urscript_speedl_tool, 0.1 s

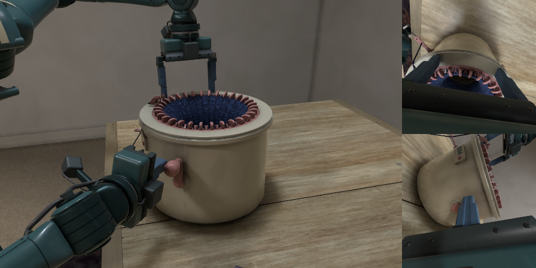R -79 294 531, 32 15 94, 21 -97 8, 0. L -34 235 797, 3 100 -7, 94 0 35, 110. Camera 448, -1 40 91, 100 2 0

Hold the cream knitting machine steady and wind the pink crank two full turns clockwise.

speedl(in_tool([0.026, -0.023, -0.050, 0.00, 0.00, 0.00]), a=5) # right
rq_move(254) # right
speedl(in_tool([0.045, 0.005, 0.006, 0.01, -0.01, -0.09]), a=5) # left
rq_move(0) # left
